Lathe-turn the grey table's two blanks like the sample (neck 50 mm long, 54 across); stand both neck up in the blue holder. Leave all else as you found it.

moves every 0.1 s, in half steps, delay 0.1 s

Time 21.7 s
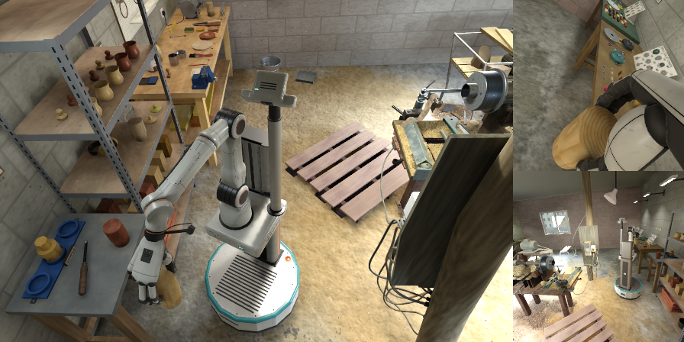C546 R407757365499600500470499405080t521514677i534616678m509616678r486561580l469559572e466681487

B501499517
B501500510
B500500504
B500499505
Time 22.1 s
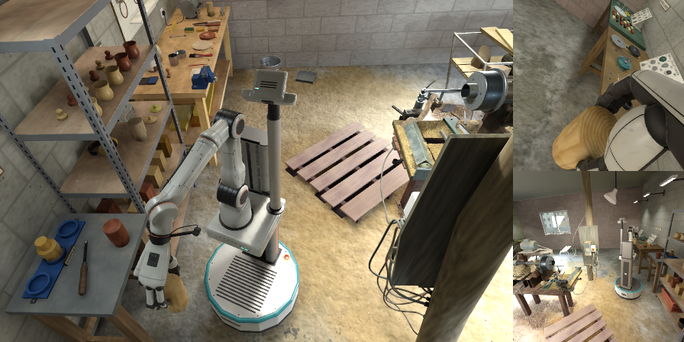C546 R412757362499600500474499403080t521514677i534616678m509616678r486561580l469559572e465681487

B499498512
B499498520
B498497527
B498496533
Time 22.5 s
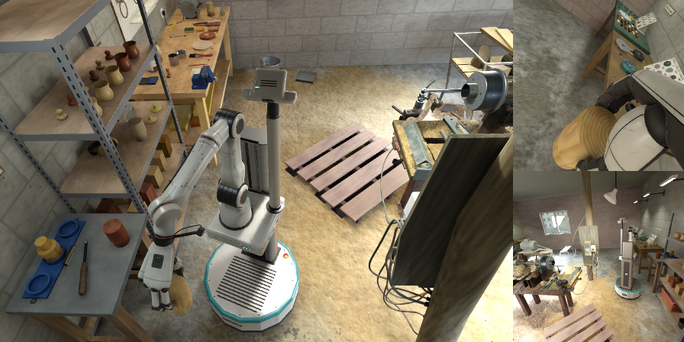C546 R417757360499600499478499402080t521514677i534616678m509616678r486561580l469559572e465681487

B498496540
B497495547
B497494553
B496494559
